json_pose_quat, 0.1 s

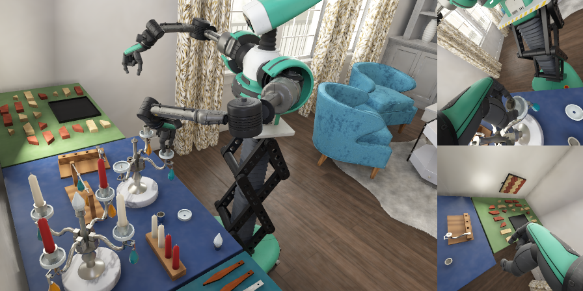R 498 -302 415, 2 5 -100, 83 -56 -1, 24, tips 15 20 124, 15 74 125, 6 44 74, -10 41 66, -22 40 59. L 410 116 262, 5 -2 -100, 65 76 2, 12, tips 15 -29 124, 15 -66 125, 7 -45 63, -10 -43 56, -22 -41 51. Base. Camera 562 1089 891, -29 -80 -52, -95 29 9
{"right": {"position": [0.498, -0.302, 0.415], "rotation": [0.015, -0.882, -0.471, -0.021], "gripper": 0.024, "thumb": [0.015, 0.020, 0.124], "index": [0.015, 0.074, 0.125], "middle": [0.006, 0.044, 0.074], "ring": [-0.010, 0.041, 0.066], "little": [-0.022, 0.040, 0.059]}, "left": {"position": [0.410, 0.116, 0.262], "rotation": [0.025, 0.349, 0.937, -0.001], "gripper": 0.012, "thumb": [0.015, -0.029, 0.124], "index": [0.015, -0.066, 0.125], "middle": [0.007, -0.045, 0.063], "ring": [-0.010, -0.043, 0.056], "little": [-0.022, -0.041, 0.051]}, "base": [0.000, 0.000, 0.000]}

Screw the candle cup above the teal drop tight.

{"right": {"rotation": [0.015, -0.882, -0.470, -0.022], "middle": [0.006, 0.044, 0.073], "little": [-0.021, 0.040, 0.059]}, "left": {"position": [0.409, 0.116, 0.262], "rotation": [0.024, 0.409, 0.912, 0.002], "gripper": 0.000, "thumb": [0.018, -0.062, 0.110], "index": [0.021, -0.034, 0.111], "little": [-0.021, -0.041, 0.051]}}
